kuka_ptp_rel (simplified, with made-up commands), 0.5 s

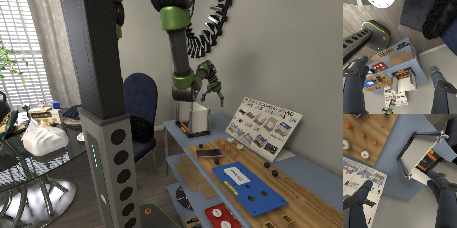R joints -20 14 95 -34 -100 -87, 576 -89 269, 18 17 -97, -23 96 13, 118, tips 0 -69 146, 12 67 147, -12 67 147. L joints 81 8 123 45 -109 159, 242 562 392, 16 -29 -94, 88 48 0, 126, tips 0 75 145, 12 -74 147, -12 -74 147. Torso joints 831. Base. Camera -368 -670 582, 65 67 -34, 71 -70 -2

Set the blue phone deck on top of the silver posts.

R: PTP_REL {A1 9.42, A2 -11.88, A3 13.97, A4 -1.38, A5 -6.71, A6 18.10}
R: GRIP(118.6)
